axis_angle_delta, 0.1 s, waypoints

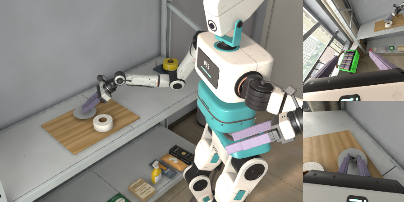R 618 -458 787, 77 -6 -64, -8 -100 0, 29. L 274 472 1226, 79 -35 -50, -57 -73 -39, 128. Base. Camera 727 1168 1904, -24 -80 -56, -96 29 0

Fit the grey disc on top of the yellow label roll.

right position: -0.3 -0.1 1.7; rotation: -0.18 0.23 -0.96 0.1; gripper: 0.0
base: 0.1 0.0 0.0
